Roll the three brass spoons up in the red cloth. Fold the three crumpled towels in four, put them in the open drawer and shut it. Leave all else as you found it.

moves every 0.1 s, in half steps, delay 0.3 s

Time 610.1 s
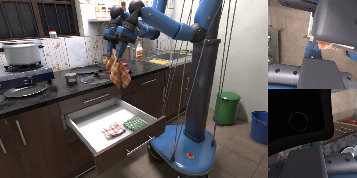C522 R465535464481591463429461442007e530509539 L477533450458590491571539559003e575509463

B482480441
B479478434
B478478429
B477477426
B477476425
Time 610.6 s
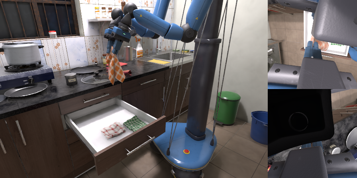C522 R459536499475591467419461455007e536509561 L468533483457590499580539546003e568509478

B477476425
B478476427
B480478432
B481480437
B483482445
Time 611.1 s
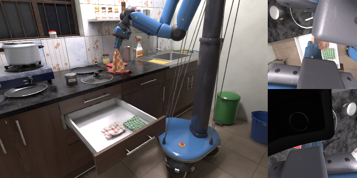C522 R464535556466591476410461480007e555509593 L468533537458590510590539521003e562509505

B487485455
R500500496 B490488464
B493492475
B496496487
hold
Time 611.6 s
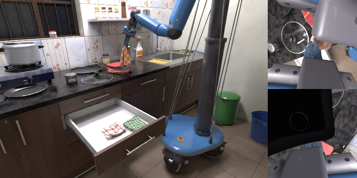C522 R481535601461591484408461502007e579509616 L481533582462590520592539499003e564509529

hold
hold
hold
hold
hold
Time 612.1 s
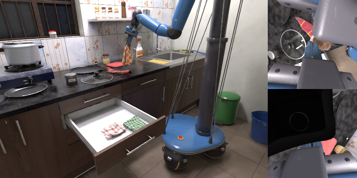C522 R484535607461591486408461505007e582509618 L483533588463590521592539496003e564509531

hold
hold
hold
hold
hold
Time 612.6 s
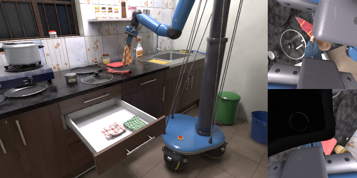C522 R484535607461591486408461505007e582509618 L483533588463590521592539496003e564509531

hold
hold
hold
hold
hold
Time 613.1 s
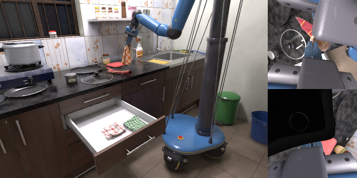C522 R484535607461591486408461505007e582509618 L483533588463590522592539496003e564509531

hold
hold
hold
hold
hold
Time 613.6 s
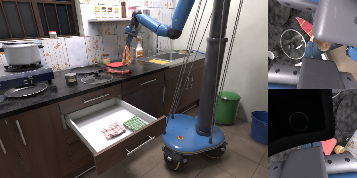C522 R484535607461591486408461505007e582509618 L483533588463590522592539496003e564509531

hold
hold
hold
hold
hold
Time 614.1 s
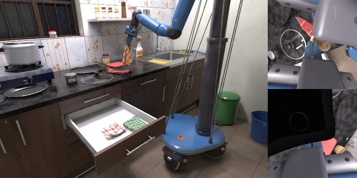C522 R484535607461591486408461505007e582509618 L483533588463590521592539496003e564509531

hold
hold
hold
hold
hold
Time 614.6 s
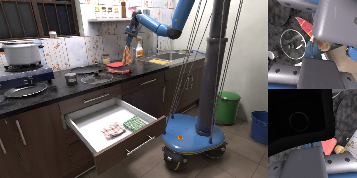C522 R484535607461591486408461505007e582509618 L483533588463590521592539496003e564509531

hold
hold
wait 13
R530502503500498500500 L533502505502498500500
R561504509500494500500 L565506510502496500500
R573502510500494500500 L577506511502496502500
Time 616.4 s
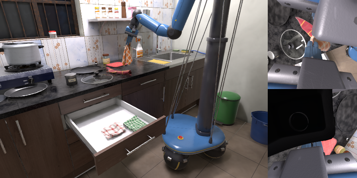C522 R484535607461591486408461505007e582509618 L483533588463590521592539496003e564509531

R575502510498494500500 L577506511504496502500
R573504510498494500500 L575508512504496500500
R569504510500494500500 L571508512502496500500
R567506510500494500500 L571508512502496500500
R565506506500494500500 L569508508502496500500
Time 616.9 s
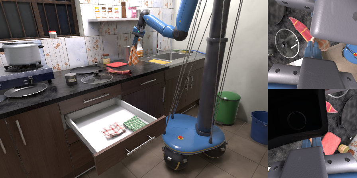C522 R501536609462591483408461501007e599513619 L500535591462589523592539500003e576513525

R557506483502492498500 L559508487502496498500
R549508460506492495500 L549508464502496498500
R544508450506494495500 L544508452500496500500
R540508450506494495500 L540508450500496500500
R540508450506494495500 L540508452500496500500
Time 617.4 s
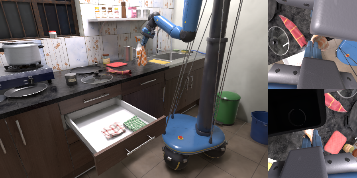C522 R517538609463591481408461495007e613514619 L517537591461589522592539504003e584514518

R538506455506494495500 L538506457500496500531
R527504470506494497500 L523502470
R511502487504496500500 L507498483
R503502494502498498500 L499498490
R504500496504498498500 L499498492
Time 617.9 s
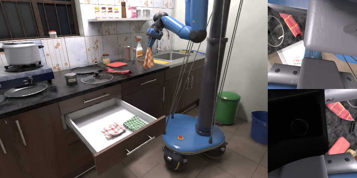C522 R528540595467593485407465487007e620514621 L529539578460589521592539508003e594513503

R503500494504496498500 L499496490
R505500492504494500500 L499496486
R509502489510490499500 L494496474502502498500
R513504489516484499500 L487498465504506498500
R513506487518480498500 L482498459504508500500
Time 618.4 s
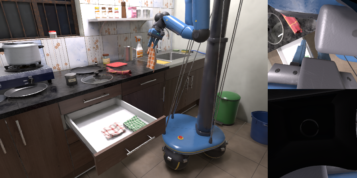C522 R530540593469594488407467483007e620514621 L530538574460589521592539508034e597513500

R513506487518480496500 L480500458504508498500
R513506487518480496500 L480500460504508498500
R513506487518480498500 L482500459504508500500
R513506487516480499500 L482498459504508500500
R513506487516480497500 L480498460504508498500
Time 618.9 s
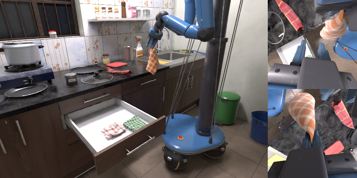C522 R533542589472596497410472465007e618514622 L526538565463589526593537504034e603512499

R513506487518480496500 L482500459502508498500
R511506487518480498500 L482500459502506498500
R511504487518480498500 L480500460504506498500
R511504487516480497500 L481498462504508498500
R507504491510488499500 L490498477
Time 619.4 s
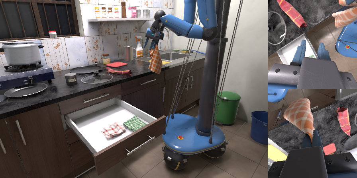C522 R537544585473596509420483443007e615514622 L520537552467589533593536498034e610511505

hold
hold
R500498502
L500500500
hold
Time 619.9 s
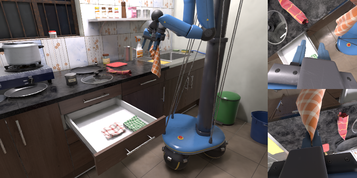C522 R539545583473595515427490433007e614514621 L517537546470588536594534495034e609512509

hold
hold
hold
hold
hold
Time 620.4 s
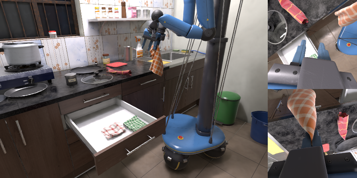C522 R539544583473595515427490433007e614514621 L517537546470588536594534495034e609512509

hold
hold
hold
hold
hold
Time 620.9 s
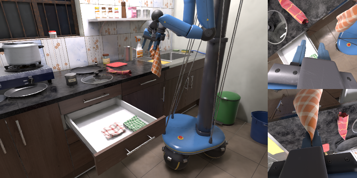C522 R539544583473595515427490433007e614514621 L517537546470588536594534495034e609512509

hold
hold
hold
hold
hold
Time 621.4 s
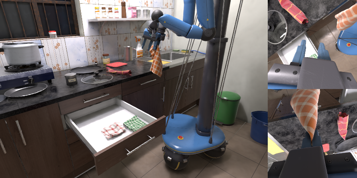C522 R539544583473595515427490433007e614514621 L517537546470588536594534495034e609512509

hold
hold
hold
hold
hold
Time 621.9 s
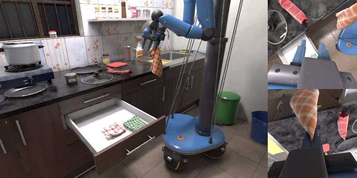C522 R539544583473595515427490433007e614514621 L517537546470588536594534495034e609512509

hold
hold
hold
hold
hold
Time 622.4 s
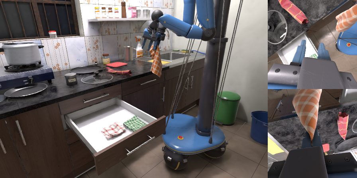C522 R539544583473595515427490433007e614514621 L517537546470588536594534495034e609512509

hold
hold
hold
hold
hold
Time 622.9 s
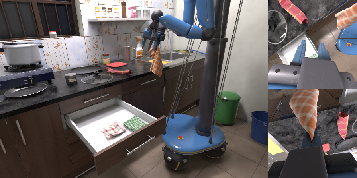C522 R539544583473595515427490433007e614514621 L517537546470588536594534495034e609512509

hold
hold
hold
hold
hold
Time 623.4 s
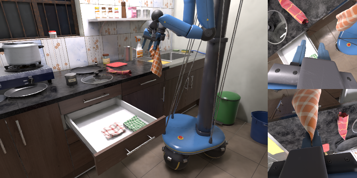C522 R539544583473595515427490433007e614514621 L517537546470588536594534495034e609512509

hold
hold
hold
hold
hold
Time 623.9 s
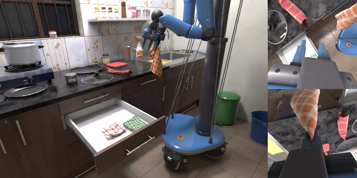C522 R539544583473595515427490433007e614514621 L517537546470588536594534495034e609512509

R486500525502488498500 L498502504500502500500
R472498553502478498500 L497502510500506500500
R467496561502474498500 L497502512498506498500
R467496561502474498500 L497504512498506498500
R467498559502474500500 L495504510500506500500
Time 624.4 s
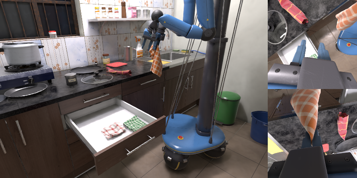C522 R538545585473595515429491430007e615514622 L517538546470588536594534494034e608512509

R469498559504474500500 L495502510500506500500
R469496559504474500500 L497502510498506498500
R469498559504478498500 L497504510498508498500
R473514559504492498500 L492508519498512498500
R479532560504506500500 L486512527498516496500
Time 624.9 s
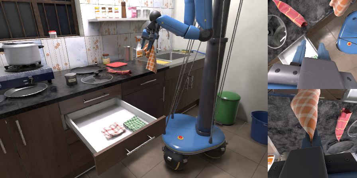C522 R529544603472595509449493414007e617514621 L516538550473589537593533488034e605512509

R481538560504512500500 L482514530497518494500
R483540560504514498500 L482514528495518494500
R483538560504514500500 L484512527496518496500
R481538558504514500500 L484512527498518496500
R483538558504512498500 L484512527498520496500
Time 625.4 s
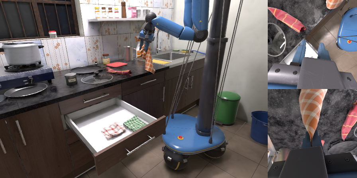C522 R522549619473596510453496412007e615514619 L513541555481591538592530476034e597514510

R483538560504514498500 L484512529498520496500
R483540558500518498500 L488514529496518496500
R485542554498524498500 L490514529494518497500
R487542553498526496500 L492514529494518497500
R489542553496526496500 L492512529494518497500
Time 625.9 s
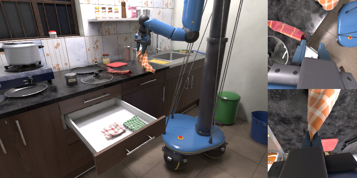C522 R517561636477596516441500419007e609514619 L508545563491592537587525458034e585514514

R488542551496526496500 L492512527494518497500
R486542551496526496500 L492514527494518497500
R486542551495526494500 L490514527494518497500
R486540551496524496500 L490512527494518497500
R488534543498522498500 L492512525494516499500
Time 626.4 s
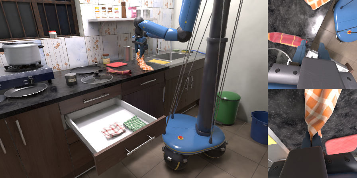C522 R513573651484597517424499435007e600514621 L506549571501595532579519442034e576513519

R491528533498518498500 L494512525494514501500
R494524529498516498500 L494510523494512501500
R494524527496518498500 L494510521496512500500
R492526529496518498500 L494510521496512500500
R492524527498516498500 L494510521494510501500
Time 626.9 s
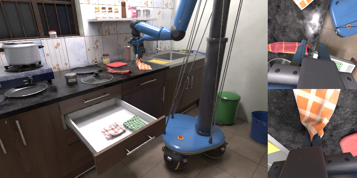C522 R509584664491598516412500453007e588511627 L504553579507597525569513429034e568511525

R495514516 L495506514496506500500
R499504506500502500500
hold
R502496498
hold
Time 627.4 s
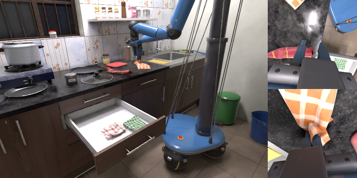C522 R508590671495599514406500466007e581508632 L502556584509598520561510422034e563509529

hold
R498502502500500500527 L500500500
hold
R500502502
R500502504
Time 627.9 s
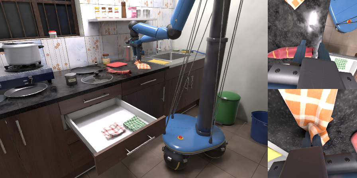C522 R508590670495599514406500466007e581508632 L502555584509598520561510422034e563509529

hold
R500502502
R500504502
R500498504500502500500
R502474502496508498500 L497500508500502498500
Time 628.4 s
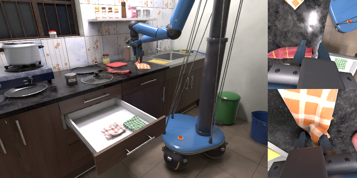C522 R508591671495599514406500466034e580508632 L502556584509598520562510422034e563510529

R506452499492514499500 L493502517500504500500
R508442497492518499500 L492502521500506500500
R508440497492518497500 L490502521
R506440497492516497500 L490504521500504500500
R508446495492518497500 L490504519500504500500
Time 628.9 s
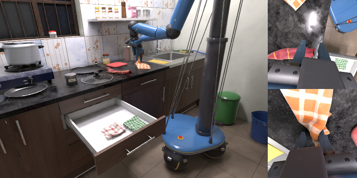C522 R508584672497599511404499474034e581508632 L501556587510598520560510421034e561508531

R517464483492524499500 L491502517500504500500
R523484470494530503500 L493500515500506502500
R529494463494532503500 L495500514500506502500
R529494461494534503500 L495500514500504500500
R527494464494534503500 L493502515500504500500
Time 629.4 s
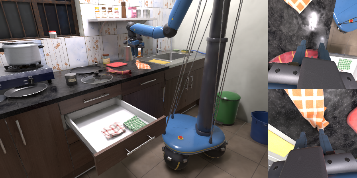C522 R511571670499600504400500491034e583509632 L499557592511598519557509418034e557507534

R527494464492532503500 L491502515502506500500
R527494464492532505500 L493502513500506500500
R527494464494532503500 L493502513500504500500
R527494464494534503500 L493502515500504500500
R527494464494534503500 L495500514500506500500
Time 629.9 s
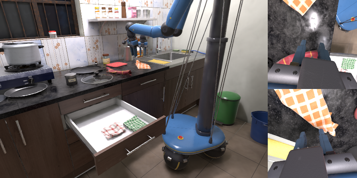C522 R518569659497600499403497523034e593512627 L497558596512597519552510415034e554505537

R527494464492532503500 L493500515500506500500
R527492464492532505500 L493502513500504500500
R527494466494532505500 L493502515500504500500
R527494466494532503500 L493500515500506500500
R527494464494534503500 L495502514500506500500
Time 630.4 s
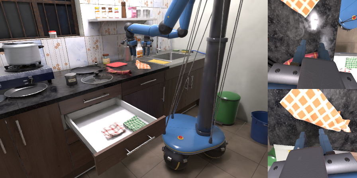C522 R527567648492600494417496556034e606514620 L495558600513598518548509413034e550501541

R527494464494534503500 L493502515500506502500
R527494464492532503500 L493500513
R525492466492532505500 L493500513500504500500
R525492466494532505500 L493502515500506500500
R525494468494530503500 L495502512
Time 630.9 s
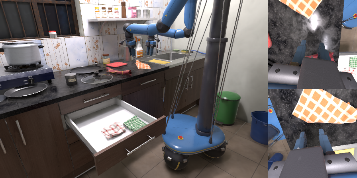C522 R533566639487599493437497577034e616514617 L493559604514598517543510410034e548499544

R516496481496518500500 L497500508502502500500
R505498494498506500500
hold
hold
hold
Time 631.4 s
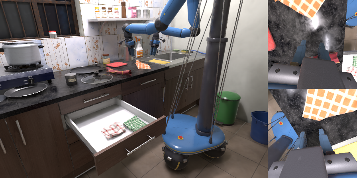C522 R540564631482598492460500591034e627513614 L491559607514597517540510409034e545496547

R491522491502512496500
R482544481503526492500
R478550480503530492500
R478550482503530492500
R480548480503530490500
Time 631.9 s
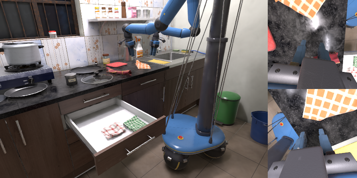C522 R539566630483598493464500593034e626513615 L491559607514597517540510409034e545497547

R480546482503528492500
R485540489503520494500
R492532495502512496500
R496530496500508498500
R496530498500506498500
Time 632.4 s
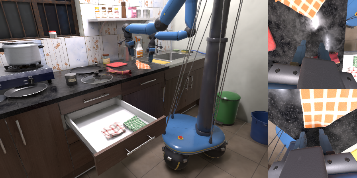C522 R533580625491600500492499600034e617514618 L491559607514597517540510409034e545497547

R494528501500506498500
R494526501500506498500
R496516498
R498504498
hold
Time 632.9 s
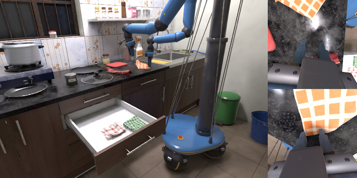C522 R531589624495600502501498600034e612514619 L491559607514597517540510409034e545497547

hold
R502502502
R502508502
R502508502
hold
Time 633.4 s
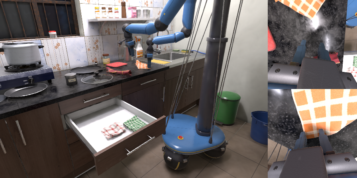C522 R530591624495600502502498600034e611514619 L491559607514597517540510409034e545497547

R500500500
R500502498
hold
R500502500
R500504500500500500494
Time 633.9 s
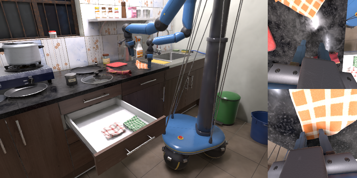C522 R531593624495600502502498600034e611514619 L491559607514597517540510409034e545497547

R502504496
R501504494500500500490
R501504494500500500490
R501506494500500500492
R501506494
R501506492500500500495
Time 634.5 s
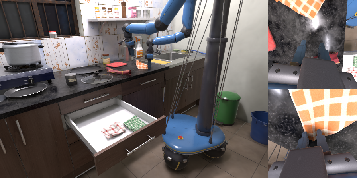C522 R531593623495600502502498600024e611514619 L491559607514597517540510409034e545497547

R501506492
R501506494500500500496
R503506492
R503506492498500498495
R501506494
